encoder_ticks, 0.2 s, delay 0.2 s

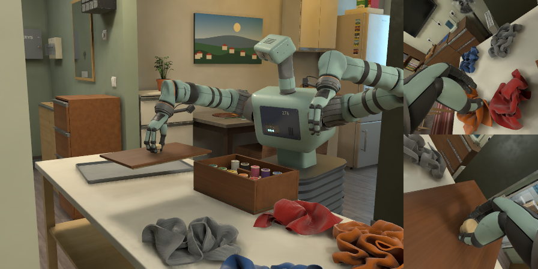R joints 110 34 -78 53 100 -75 56, 726 -54 171, 0 0 -100, 98 20 0, 18, tips 12 23 104, 18 53 105, 3 54 105. L joints 111 102 -75 110 113 -94 79, 521 387 261, 0 0 -100, -96 -28 0, 21, tips 12 -23 104, 18 -56 105, 3 -56 105. Torso joints 162. Base. Camera 1515 948 442, -69 -70 -17, -71 70 0
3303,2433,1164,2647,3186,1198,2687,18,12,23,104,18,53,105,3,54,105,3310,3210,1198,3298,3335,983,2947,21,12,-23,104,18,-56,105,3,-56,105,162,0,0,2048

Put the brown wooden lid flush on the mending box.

3333,2478,1221,2748,3279,1156,2561,3,14,40,99,17,42,102,3,49,103,3311,3210,1198,3298,3336,982,2947,21,13,-23,104,18,-56,105,3,-56,105,162,0,0,2048
